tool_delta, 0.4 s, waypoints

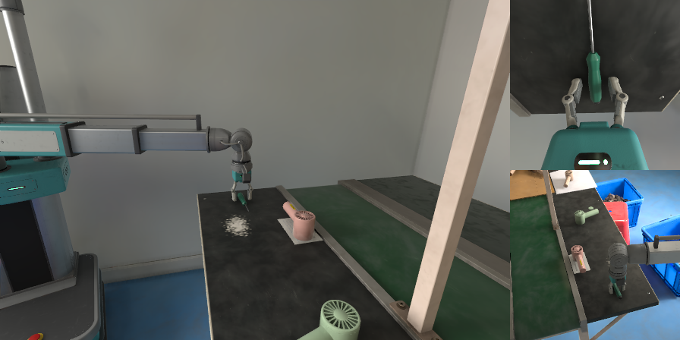R -40 348 777, 0 100 0, -97 0 -26, 39. Camera 1112, 0 31 95, 100 -1 0

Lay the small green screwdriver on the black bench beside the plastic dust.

R500500486
